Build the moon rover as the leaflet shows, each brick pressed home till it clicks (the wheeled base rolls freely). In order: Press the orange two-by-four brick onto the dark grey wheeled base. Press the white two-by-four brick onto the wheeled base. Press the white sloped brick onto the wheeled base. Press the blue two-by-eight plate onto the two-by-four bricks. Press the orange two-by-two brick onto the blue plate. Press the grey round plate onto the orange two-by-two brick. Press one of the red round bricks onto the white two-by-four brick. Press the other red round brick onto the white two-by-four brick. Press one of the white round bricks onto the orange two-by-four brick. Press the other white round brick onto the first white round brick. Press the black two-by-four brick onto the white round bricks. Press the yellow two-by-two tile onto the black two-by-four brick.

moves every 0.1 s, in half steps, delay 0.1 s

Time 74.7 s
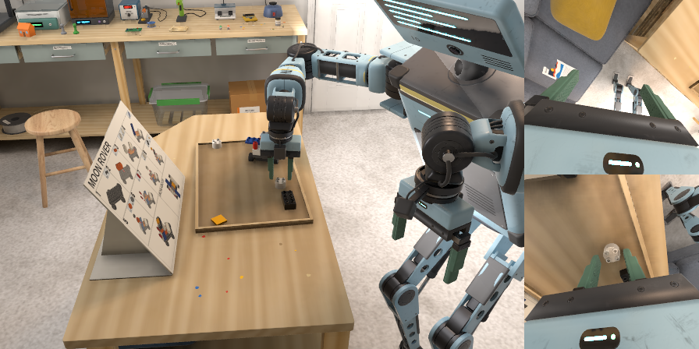C533 R507695547500600500599500489042e528633621 L561641401501600500454500589110e636586387

R500526500
R500512500
R500504500
hold
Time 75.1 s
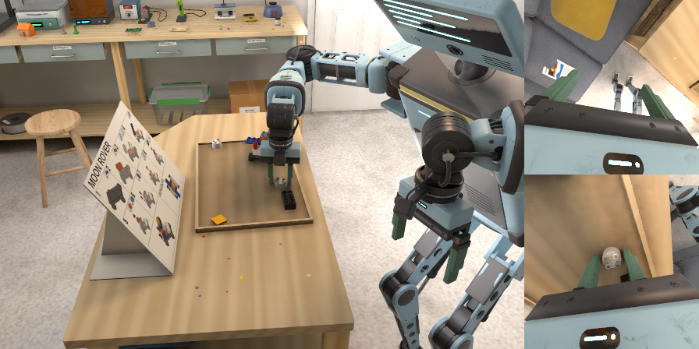C533 R507700547500600500599500489042e527634620 L561641401501600500454500589110e636586387

R500500500499500498480
R500500500
R500500500500500500500
hold
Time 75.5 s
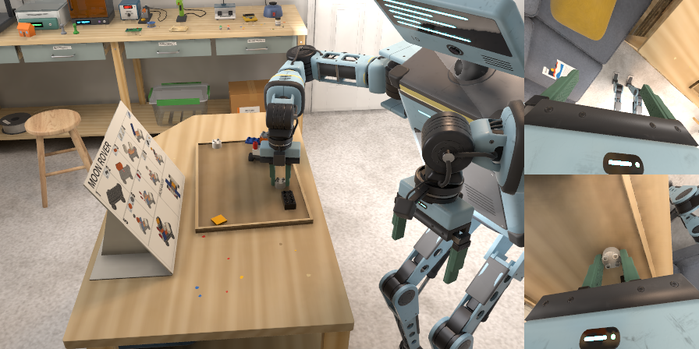C533 R507700547500600500599500489030e527634620 L561641401501600500454500589110e636586387

hold
hold
R500476500
R499448503
R498418514e510466515
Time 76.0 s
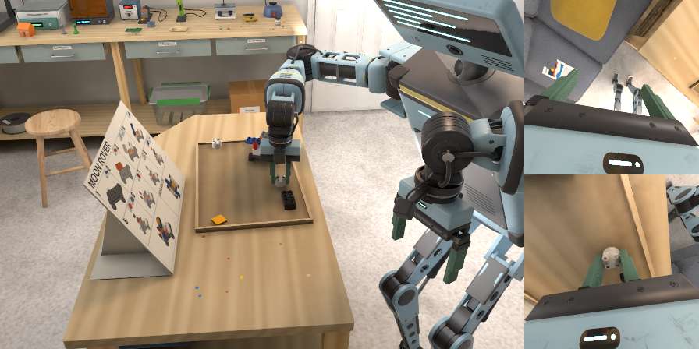C533 R507694547500600500599500489030e528633621 L560641401501600500454500589110e636586387

R497400530500502500500
R493402554500504500500
R489420579502506499500
R486450600502508499500
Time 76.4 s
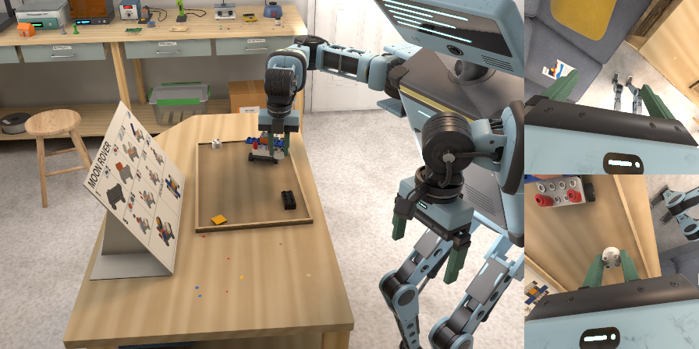C533 R506674558500600500599500486030e535627629 L561641401501600500454500589110e636586387

R484478614500508500500
R482494620500508500500
R482500620502510499500
R481510618502510499500
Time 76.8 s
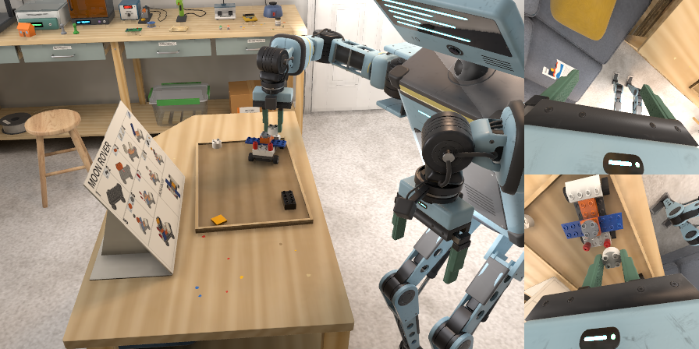C533 R502671584500600500598500480030e551627642 L561641401501600500454500589110e636586387

R482522606500508500500
R489542565
R496556524501502502500
R499550503
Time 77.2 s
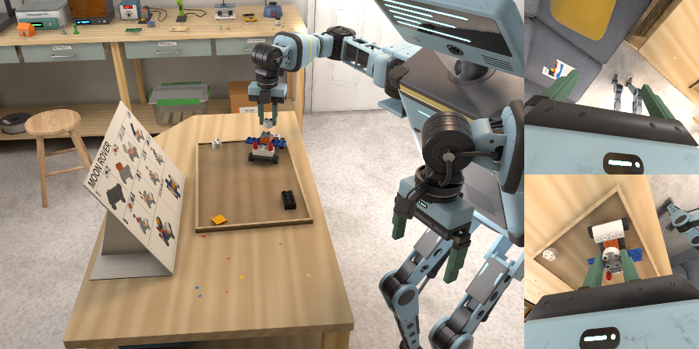C533 R500678599500600500597500476030e559627646 L561641401501600500454500589110e636586387

R501534497
R501516497
hold
hold
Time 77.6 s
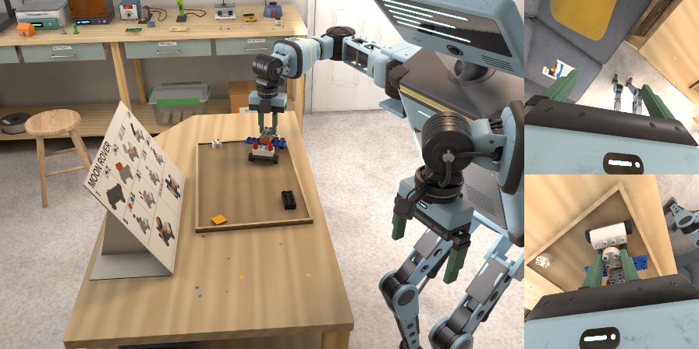C533 R500684599500600500597500476030e560627646 L561641401501600500454500589110e636586387

R500500500
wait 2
R498504496
R498508492
R499510494
R501508497
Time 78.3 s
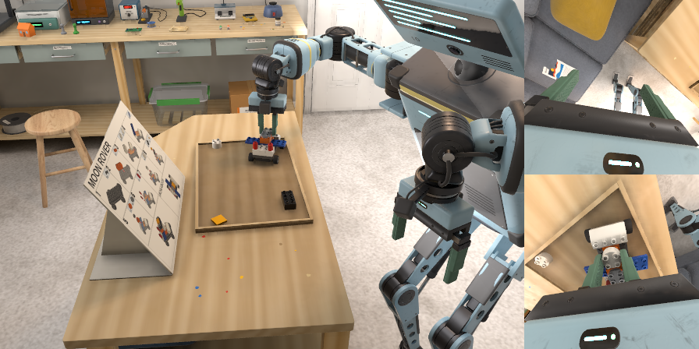C533 R499685598500600500597500476030e559627646 L561641401501600500454500589110e636586387

R500512500
R500518500
R501524502
R501524502501500497500
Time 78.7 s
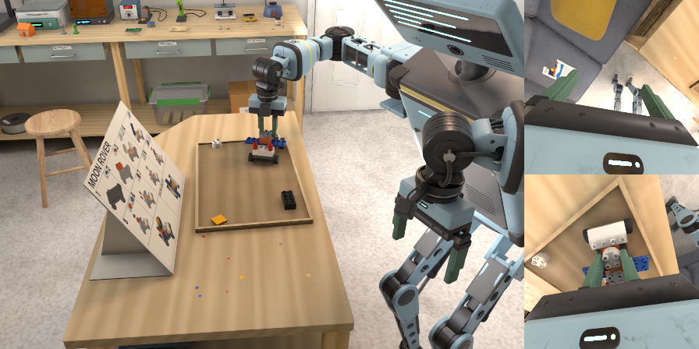C533 R499687597499600500597501476031e559627646 L561641401501600500454500589110e636586387

hold
hold
R502510504
R502502504
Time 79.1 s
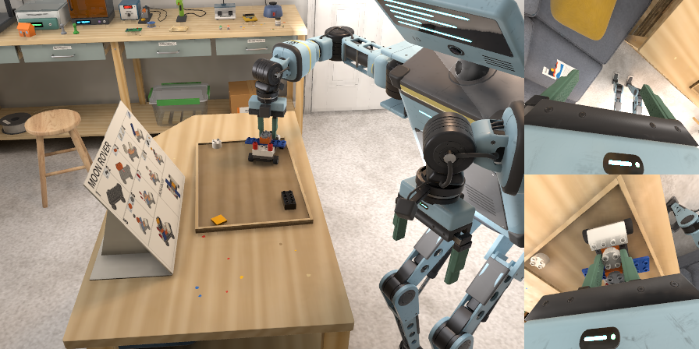C533 R499687597499600500597500476031e559627646 L561642401501600500454500589110e636586387

R501500502
hold
hold
hold
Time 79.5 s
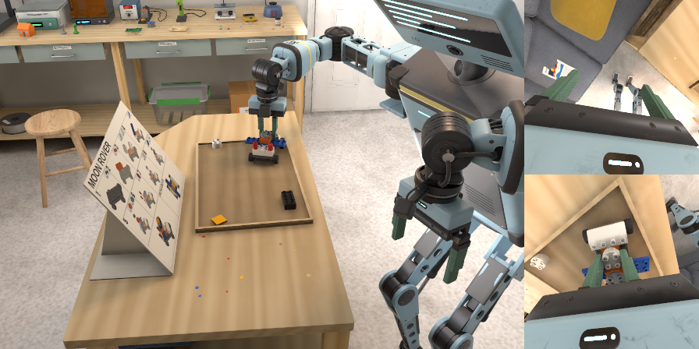C533 R499687598500600500597500476030e559627646 L561641401501600500454500589110e636586387

hold
R500500500500500500510
R500500500500500500508
hold
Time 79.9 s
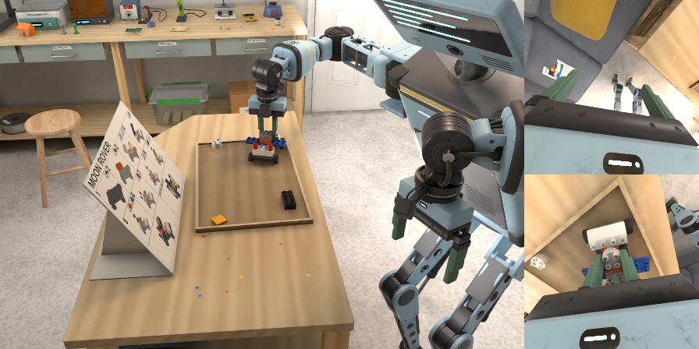C533 R499687598500600500597500476036e559627646 L561641401501600500454500589110e636586387

hold
hold
hold
R500478500e501506502
R498456501500498500500e498504501
